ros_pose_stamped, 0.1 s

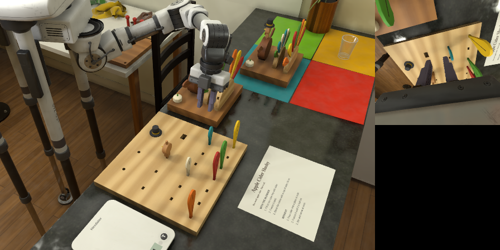R 672 -213 147, -7 -16 -98, 92 -39 0, 26. Base. Camera 691 -1056 844, -6 73 -68, 99 10 2
pose: {position: {x: 0.6723, y: -0.2129, z: 0.1465}, orientation: {x: 0.830, y: 0.551, z: -0.073, w: 0.048}}
gripper: {position: 0.0260}
base: {forward: 0.0000, left: 0.0000, turn_left: 0.000}

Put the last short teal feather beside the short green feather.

pose: {position: {x: 0.6896, y: -0.2461, z: 0.1365}, orientation: {x: 0.823, y: 0.547, z: -0.128, w: 0.085}}
base: {forward: -0.0002, left: -0.0001, turn_left: 0.000}
